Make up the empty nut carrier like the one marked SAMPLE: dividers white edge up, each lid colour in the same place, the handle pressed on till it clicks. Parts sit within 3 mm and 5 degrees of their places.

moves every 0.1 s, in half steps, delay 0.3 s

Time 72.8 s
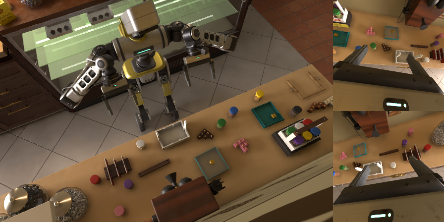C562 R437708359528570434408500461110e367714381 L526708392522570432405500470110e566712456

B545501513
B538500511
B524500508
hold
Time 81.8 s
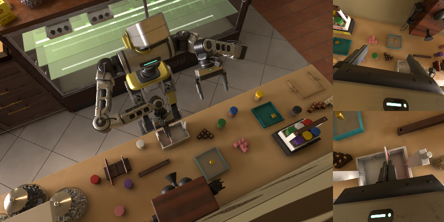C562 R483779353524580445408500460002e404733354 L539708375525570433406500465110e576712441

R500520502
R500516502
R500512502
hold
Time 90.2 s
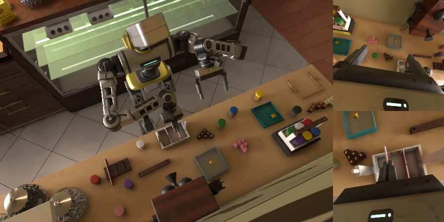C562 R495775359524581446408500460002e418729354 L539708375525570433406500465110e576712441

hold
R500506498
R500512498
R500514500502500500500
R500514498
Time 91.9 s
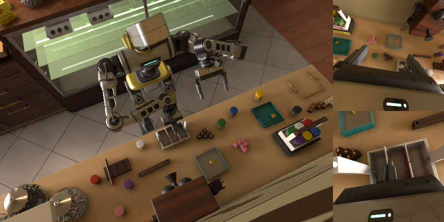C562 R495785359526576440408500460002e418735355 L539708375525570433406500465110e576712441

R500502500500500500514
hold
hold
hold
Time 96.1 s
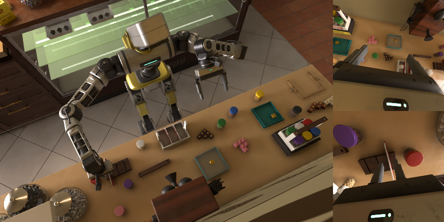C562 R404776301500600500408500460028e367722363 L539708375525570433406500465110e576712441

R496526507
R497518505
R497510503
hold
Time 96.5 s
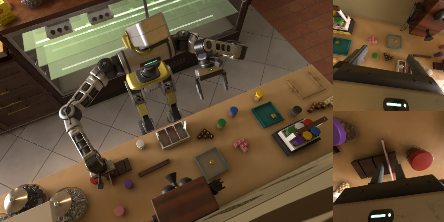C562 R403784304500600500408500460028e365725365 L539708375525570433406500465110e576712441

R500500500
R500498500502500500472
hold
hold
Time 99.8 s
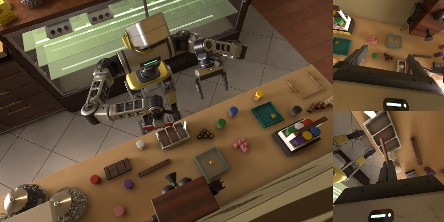C562 R476742355499600500518500402002e404703354 L539708375525570433406500465110e576712441

R527576518500486500500
R511598506
R500604500
R498596500
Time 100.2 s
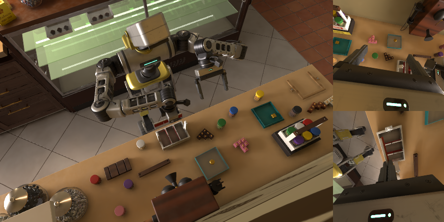C562 R487747364499600500539500408002e416699355 L539708375525570433406500465110e576712441

R500572500
R500544500
R500520500
hold
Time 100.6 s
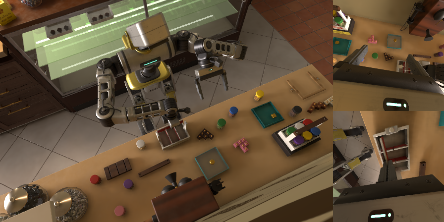C562 R488768364499600500540500408002e417710353 L539708375525570433406500465110e576712441

hold
R500500500
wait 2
R501500496500506500500
R502500492500512500500
R504500489500512500500
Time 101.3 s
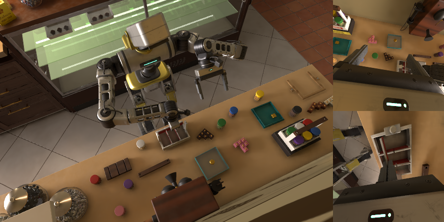C562 R488772364500600500540500408002e417713353 L539708375525570433406500465110e576712441

R507500487500510500500
R510500490500506500500
R512500492500500500500
R508502491500492500500
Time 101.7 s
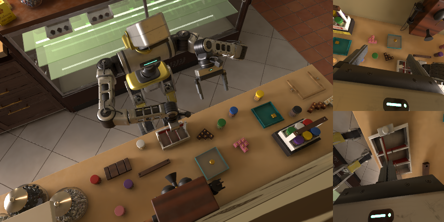C562 R488772362499600500534500406002e417713353 L539708375525570433406500465110e576712441

R504504491500486500500
R502506490498488502500
R501510494497492503500
R500514498499496504500
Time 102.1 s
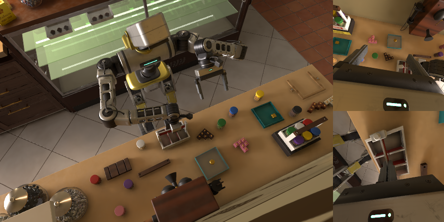C562 R490772360499600500534500406002e419714354 L539708375525570433406500465110e576712441

R500516500499498504500
R500516500
R502516500
R502516500
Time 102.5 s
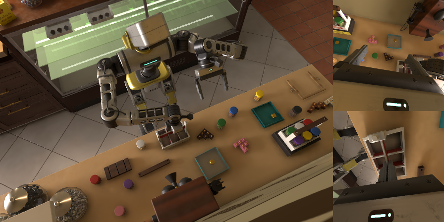C562 R491775359497600499540500408002e420714354 L539708375525570433406500465110e576712441

R502514500
R500516500500500498500
R500518500501500496500
R498526500501500494500
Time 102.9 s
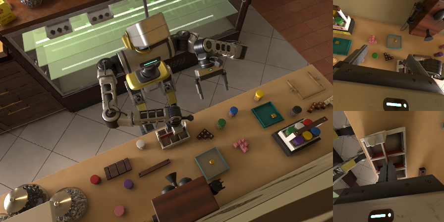C562 R491778359496600498540500408002e421716354 L539708375525570433406500465110e576712441

R498528500
R498522500502500498500
R500516500
hold
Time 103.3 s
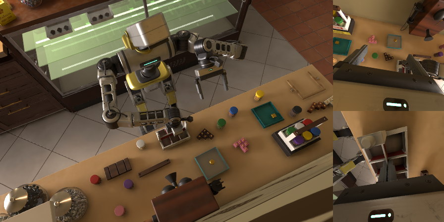C562 R491782359499600499540500408002e420719354 L539708375525570433406500465110e576712441

R500502500
hold
hold
R500502500500500502514 L511508504500494500460e508496518
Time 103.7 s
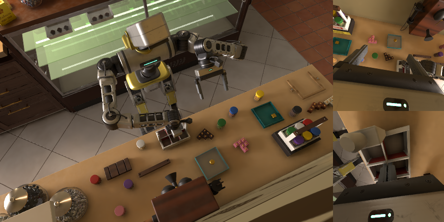C562 R491786359500600500540500408002e420721354 L539708375525570433406500465110e576712441

L526520512500488500460e513494536
L544534522500478500473e518490557
R500496500 L561546532500468500500e519488572
R500482500 L570552536500464500500e516502567
R498466500498502498500 L572556538500464500500e514518560
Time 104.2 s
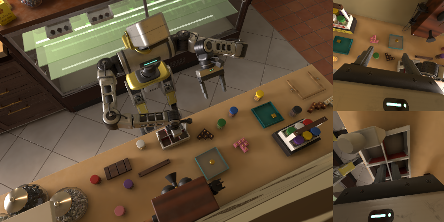C562 R491786359499600500540500408016e420721354 L543711377529570435409500459070e578710449

R488442491497508497500 L572558538500462500500
R477418485495516495500 L572558538500462500500
R467408481495520493500 L572558538500462500500
R464406478493524492500 L572556538500462500500
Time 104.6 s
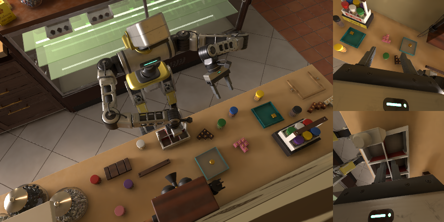C562 R491782359500600500540500408016e419719353 L556721383544570443421500439068e581712460

R459408473491528492500 L572556538502462498500
R455416472490528492500e441452506 L571558540502464498500
R451436471490530490500 L569556540500464500500
R451456469490532490540 L569556541500462500500
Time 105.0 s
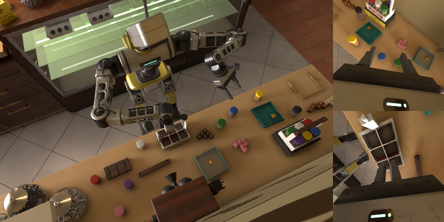C562 R484763355504600495526494404016e410709353 L572734392558570458442499419068e582717470

R450474467490532490540 L569558540500462500500
R450488467490532490540 L567558539500462500500
R448500468490532490516 L567556541500462500500
R448508466490532490500 L567556539500464498500
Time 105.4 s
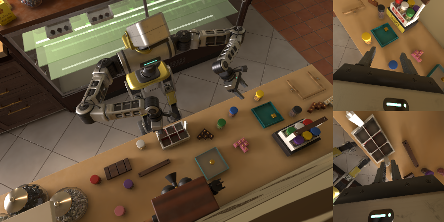C562 R472748347510598484499484401037e393702355 L590748402568570479470500405068e581720479

R448512466490534490500 L565554539500464498500
R448516468490534490500 L560550535500466500500
R448516468490532490500 L543538528500476500500
R446516468490532490500 L527524518500484500500
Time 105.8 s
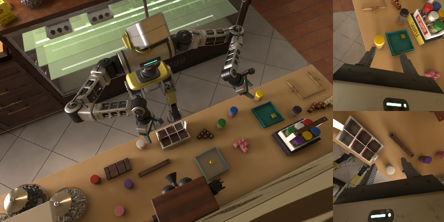C562 R462747341513596475476478405068e383703357 L603759409572569496495500400068e581722481

R446516468490532490500 L512512509
R448516468490532490500
R448514468490532490500
R446514468488532489500
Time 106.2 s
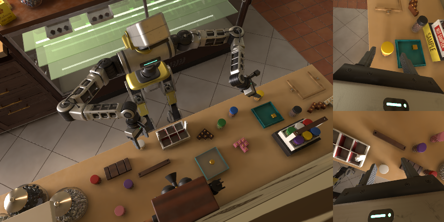C562 R450751334513592464451474417068e372707361 L613768415571569510515500401068e581723481

R446516468488532489500e462508526
R446514468490532490500
R446512468490534490500
R445516470490534490500
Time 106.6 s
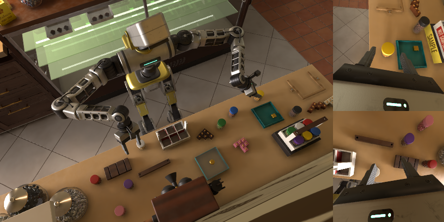C562 R437755326510587452428473436068e360711368 L614768416571569511515500401068e581724481

R445516470490532490500
R445516470490532490500
R446514468488532489500
R445514470488532489500
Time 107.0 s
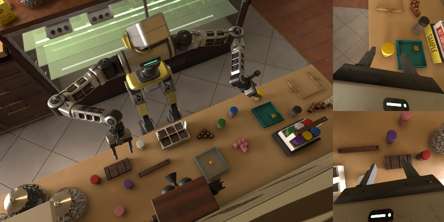C562 R426757320504583445414475456068e355713372 L614768416571569511515500401068e581724481

R443514469490532490500
R443516469490534490500
R445516470490534490500
R443514471488532489500
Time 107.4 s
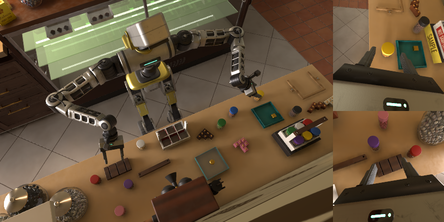C562 R414761313497578438404480480068e350716377 L614768416571569511515500401068e581724481

R443514471488532489500
R445514472490532490500
R447514472490530490500
R450514475490528490500
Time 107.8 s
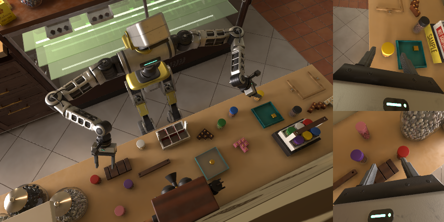C562 R402764307487574434401488506068e347718380 L614768416571569511515500401068e581724481

R463510482493522492500
R476506489497514495500
R489502494498506498500
R497500497498502500500
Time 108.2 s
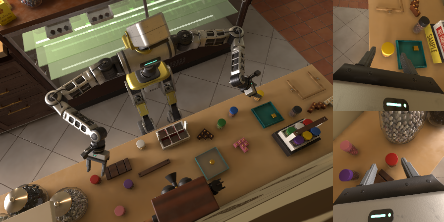C562 R390767300477570433405497530068e346719382 L614768416571569511515500401068e581724481

hold
hold
L510512500
L520524502
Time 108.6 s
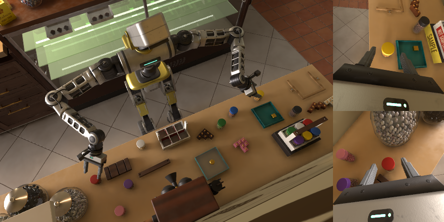C562 R386768299474569433407500536068e346719382 L614768416571569511515500401068e581724481

L527538506
L531542507
L528534504
L518522502
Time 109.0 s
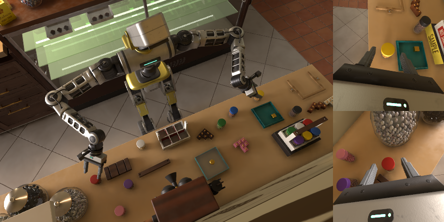C562 R386768299474569433407500536068e346719382 L616771416571569511515500401068e581724481

L508512502
hold
hold
L500498500500498500469
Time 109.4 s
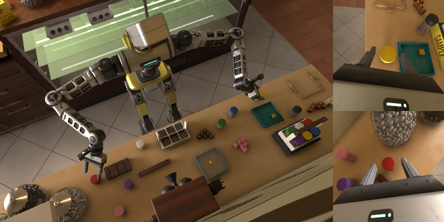C562 R386768299474569433407500536068e346719382 L622778417571569511515500401068e581725481

hold
L500500500500500500500
L500500500
hold
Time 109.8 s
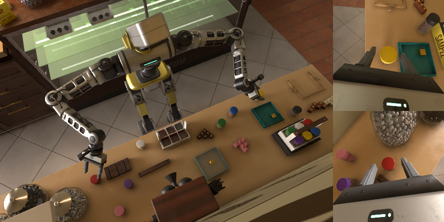C562 R386768299474569433407500536068e346719382 L622779417571569511516500401066e581726481

hold
L497486497500502500490
L489468494
L469450483500508500500
L447438472500516500500e502482498
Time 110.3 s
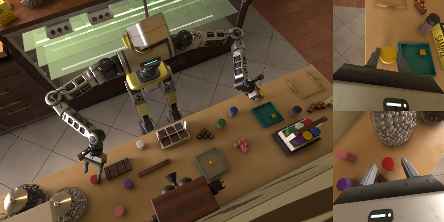C562 R386768299474569433407500536068e346719382 L622779417571569511516500401045e581726481

L434432465500520500500
L428432462500522500500
L423436457500522500500
L420442454500524500500
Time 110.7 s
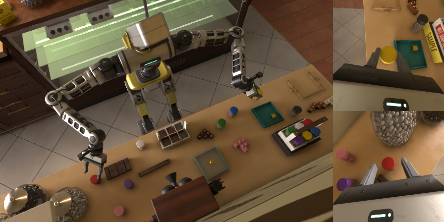C562 R386768299474569433407500536068e346719382 L613767412572569505507500400045e581722481

L418448454500526500500
L414452453500526500500
L412456452500526500500
L410460452500526500500e498480434
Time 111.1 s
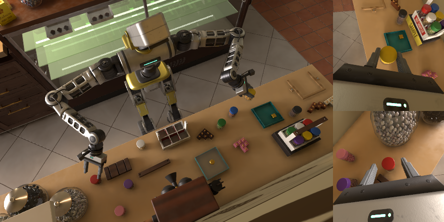C562 R386768299474569433407500536068e346719382 L598755404572569494491500400045e581722476

Re500494498 L410460452500526500500e494462435
Re498490498 L410458452500526500500e490448434
L410460452500526500500e483438435
L410460452500528500500e476432440
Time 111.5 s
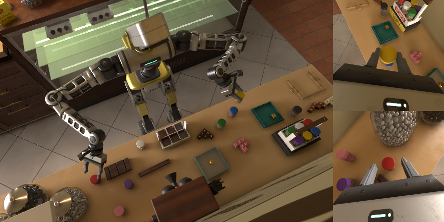C562 R386768299474569433407500536068e346720382 L579745394569569479471500404045e581720463

L408458451500528500500e470426442
L408458453500526502500e462422447
L408460453500526502500e455418453
L408460451500526500500e449416460
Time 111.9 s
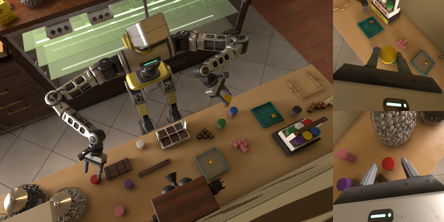C562 R386768299474569433407500536068e346719381 L558736383564569466452500412045e578707449

L410458452500526500500e447428462
L408460453500528500500e450452458
L406472453500528500500e451474453
L406488451500528500500e451488451
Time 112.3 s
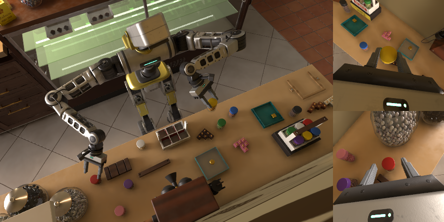C562 R386768299474569433407500536068e346719381 L538727373555569454436500423045e568689438

R500500500 L412522454500526502500e456504448
L423554461500524502500e462520447
L439578468498518500500e472530451
L452592475498514500500e477540456
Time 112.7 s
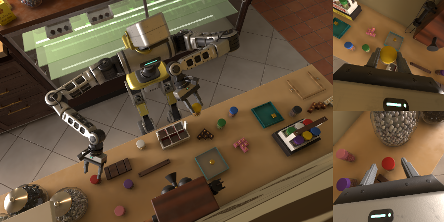C562 R386768299474569433407500536068e346719381 L517721362545570444421501438045e556681427

L457598481500512500500e478544458
L461598481500512500500
L461594481500512500500
L463586482500510502500
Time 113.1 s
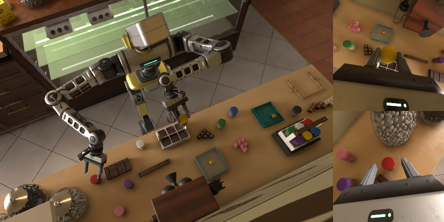C562 R386768299474569433407500536068e346719381 L503736355536569438413500450045e549687416

L472564488500508502500
L483540494500506500500
L493518496
hold
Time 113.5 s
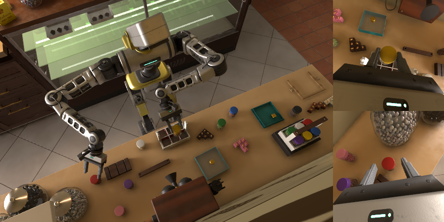C562 R386768299474569433407500536068e346719381 L494757351531569435409500458045e543698408

hold
hold
hold
L500512500
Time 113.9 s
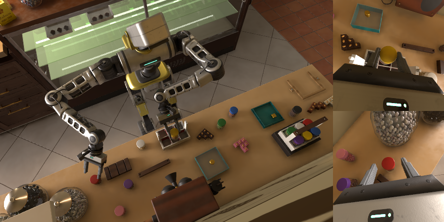C562 R386768299474569433407500536068e346719381 L492763350529569434408500460045e541702406

L498524500
L498534500e490516492
L500538500e490518492
L500540500e491524492
L500542500e491526492
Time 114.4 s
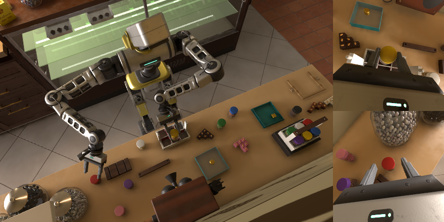C562 R386768299474569433407500536068e346719381 L491766350529569434408500460045e541703405

L500534500e493520494
L500524500
L500510500
hold
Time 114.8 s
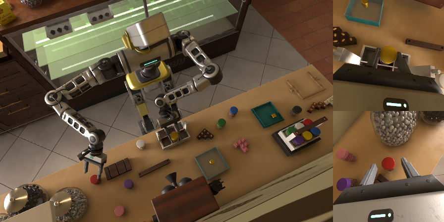C562 R386768299474569433407500536068e346719381 L491775350529570434408500460045e539708404

hold
L500500500500498500510
L500500500500498500506
L500500500500500500500
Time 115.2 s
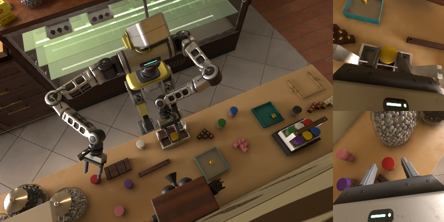C562 R386768299474569433407500536068e346719381 L491777350529570434408500460045e539710404

hold
L500492500
L500476500
L494452501500504500500
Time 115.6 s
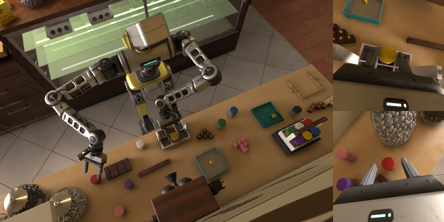C562 R386768299474569433407500536068e346719381 L491777350529569434409500459051e539710403

L484424499500508500500
L470408498500514500500e499444512
L452408496500524500500e494446511
L437422497500530500517e490456508
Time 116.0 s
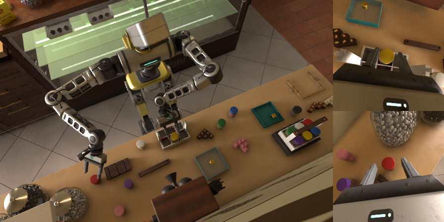C562 R386768299474569433407500536068e346719381 L490767350527569433407500462051e540704405

L431440497500534500500e487470503
L427458497500536500500e486482499
L425470496500538500500e484490497
L425480496500538500500e483496494
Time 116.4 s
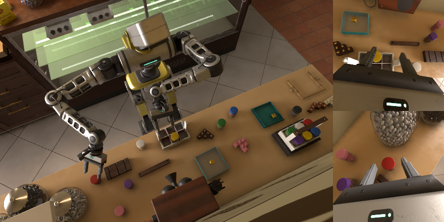C562 R386768299474569433407500536068e346719381 L479751349515569430402500479068e539696406

L427494497500536502500e482506490
L429518497500536502500e481518486
L431550497500534500500
L441574498500530500500
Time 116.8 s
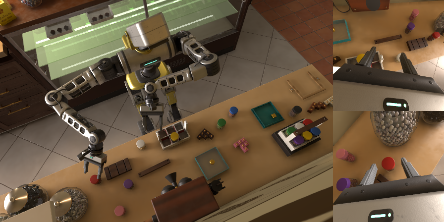C562 R386768299474569433407500536068e346719381 L461745349492569428401500511068e534693405

L459588499500522500500
L475582501500512500500
L485560501500508502500e490532492
L494532501e495514497
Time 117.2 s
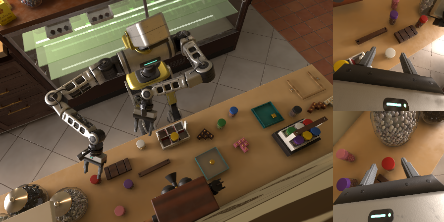C562 R386768299474569433407500536068e346719381 L449757348478570432405500531068e530700402

L498512500e498510498
L500502500
hold
hold
